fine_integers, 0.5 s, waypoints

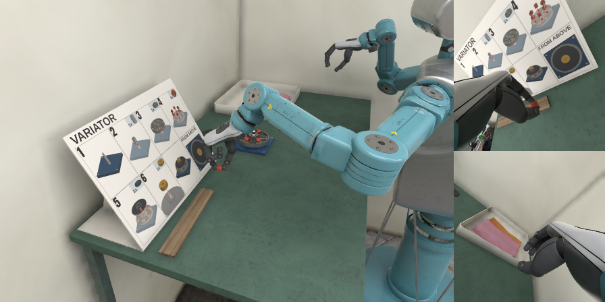R 533 -170 205, 34 5 -94, 93 15 35, 24, tips 15 27 124, 21 66 125, 4 66 125. L 479 564 99, 0 0 -100, -77 -64 0, 3, tips 15 -33 124, 16 -57 126, 7 -45 63. Base. Camera -22 1084 565, 58 -64 -50, -74 -67 0
53296,-17002,20471,18722,21924,3898,2442,1495,2692,12421,2098,6640,12503,415,6628,12514,47856,56353,9881,28389,-13403,43,260,1513,-3335,12397,1635,-5715,12563,669,-4475,6279,0,0,0

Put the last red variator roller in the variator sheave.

53344,-16988,20415,18725,21928,3885,2442,1509,2725,12446,2095,6645,12501,429,6550,12528,49599,50025,10254,25477,-18415,-1,49,1714,-4435,12097,1789,-4695,12198,667,-4482,6278,-5,4,0
